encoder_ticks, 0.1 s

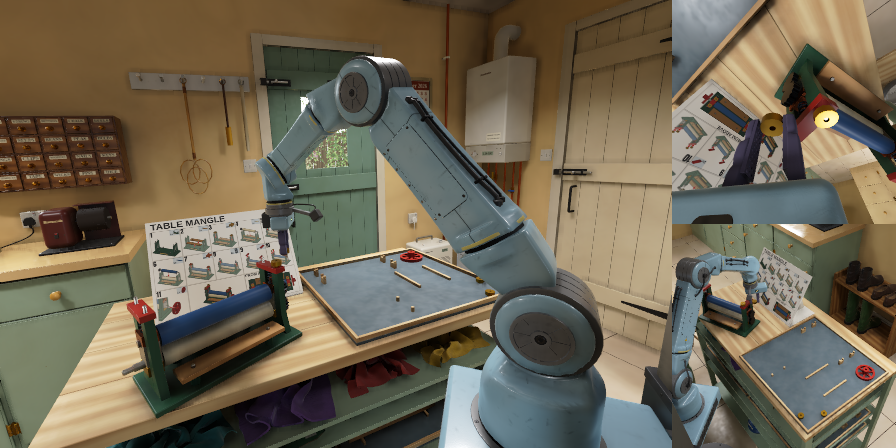R joints 11 33 -11 87 -13 72 -67, 585 -169 1069, 0 0 -100, -40 91 0, 24. Torso joints 552. Base. Camera 144 460 1291, 41 -89 -21, -91 -41 -6
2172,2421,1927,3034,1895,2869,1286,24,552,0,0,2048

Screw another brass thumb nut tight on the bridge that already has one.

2141,2447,1934,2967,1877,2917,1302,0,552,0,0,2048
